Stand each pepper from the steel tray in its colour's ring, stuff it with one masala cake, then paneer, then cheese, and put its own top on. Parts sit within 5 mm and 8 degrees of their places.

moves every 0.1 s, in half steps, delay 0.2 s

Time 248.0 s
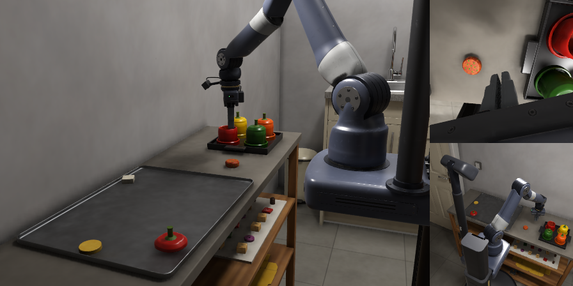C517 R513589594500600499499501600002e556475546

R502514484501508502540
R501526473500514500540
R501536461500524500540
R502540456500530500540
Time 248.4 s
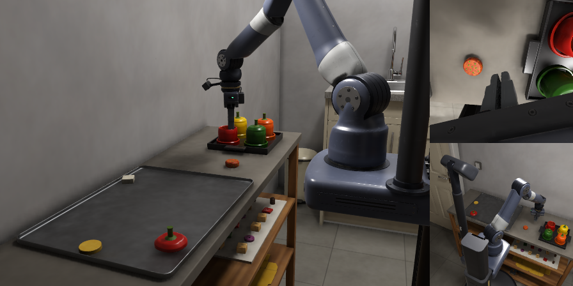C517 R513590593500600500502500600008e555474546

R502542456500530500500
R501544458500530500500
R502548456500530500500
R501544461500524500500
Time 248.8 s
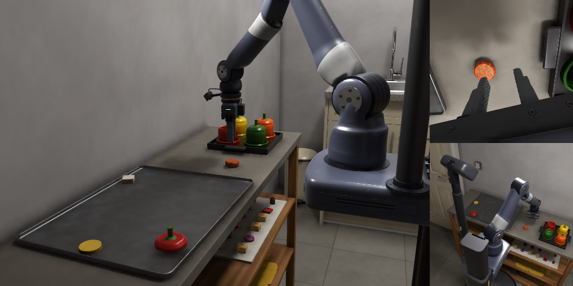C517 R513599584500600500522500598044e552476545

R501536473500514500500
R502526484
hold
hold
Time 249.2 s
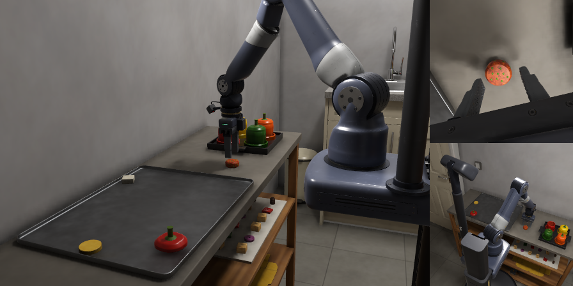C517 R513608576500600500538500592057e547479545

R502498499
hold
hold
R502508499
R501518497
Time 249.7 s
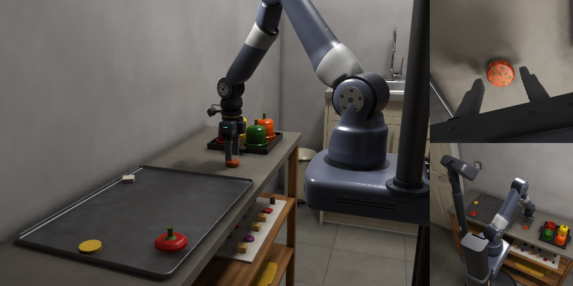C517 R513610575500600500538500592057e547479545

R501522497
R502518499
R502510499
hold
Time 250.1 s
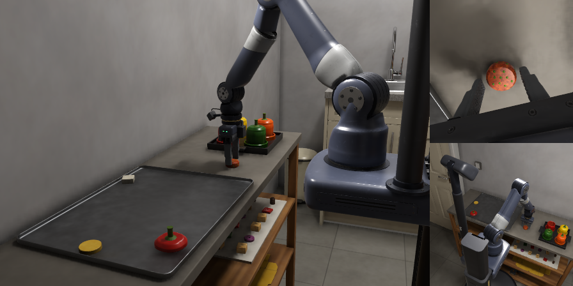C517 R513614575500600500538500592057e545481546

hold
R500498500500500500497
R500498500500500500496
hold
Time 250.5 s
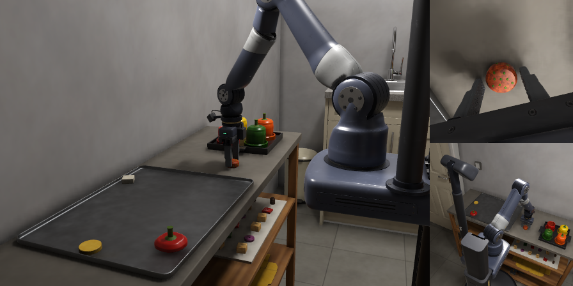C517 R513615575500600500538500592057e544482547

R503500501500500500497
hold
R502500499500500500497
R502498499
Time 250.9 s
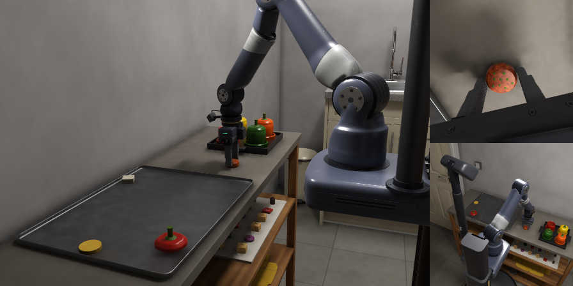C517 R513615575500600500538500592050e544482547

R502498499501500502497
hold
R500498500500500500500
hold
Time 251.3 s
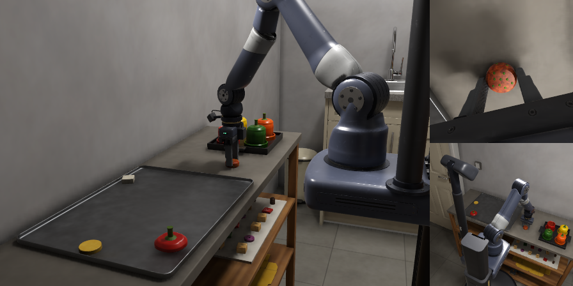C517 R513615575500600500538500592045e544482547

R502500499500500500497
R503500501500500500496
R503500501500500500509
R502498499500500500497
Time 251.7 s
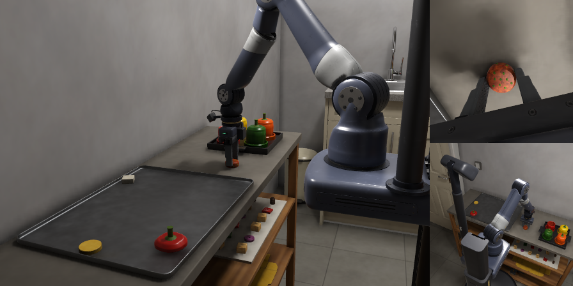C517 R513615575500600500538500592043e544482547

hold
hold
hold
R500484500
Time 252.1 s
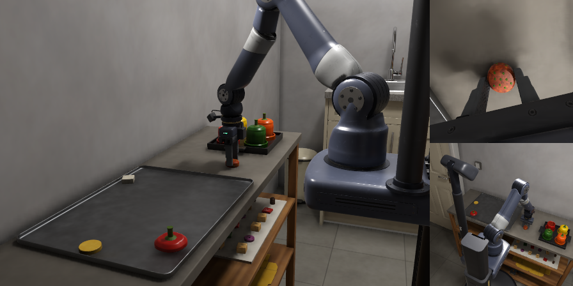C517 R513615575500600500538500592041e544482547

R501464502
R502442511
R501426523
R499428549
R500438572
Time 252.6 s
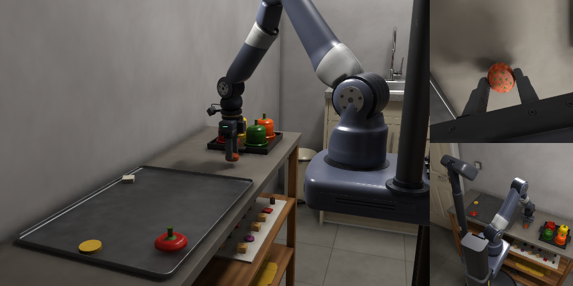C517 R513607576500600500538500592040e548478544

R499452589
R497464593
R498474598
R497480600
